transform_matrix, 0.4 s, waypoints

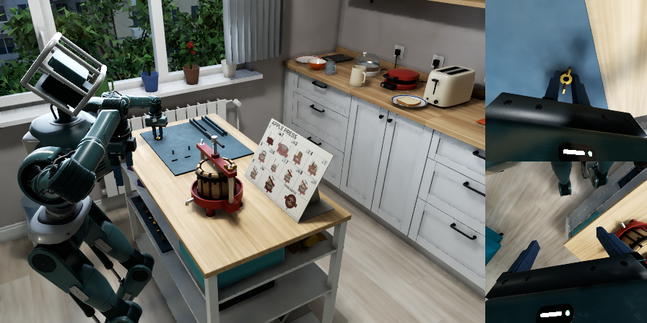R 248 -151 360, -1 0 -100, -1 100 0, 110. L 136 779 25, 0 0 -100, -100 9 0, 22. Base. Camera 631 -1225 1000, -1 87 -49, 100 1 -1
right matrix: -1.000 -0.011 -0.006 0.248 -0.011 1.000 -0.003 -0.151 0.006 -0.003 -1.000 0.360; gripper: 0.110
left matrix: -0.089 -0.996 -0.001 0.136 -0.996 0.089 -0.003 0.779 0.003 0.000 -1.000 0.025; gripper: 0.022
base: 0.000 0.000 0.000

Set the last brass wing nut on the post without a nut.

left matrix: -0.085 -0.996 0.000 0.172 -0.996 0.085 -0.001 0.725 0.001 0.000 -1.000 0.090; gripper: 0.000
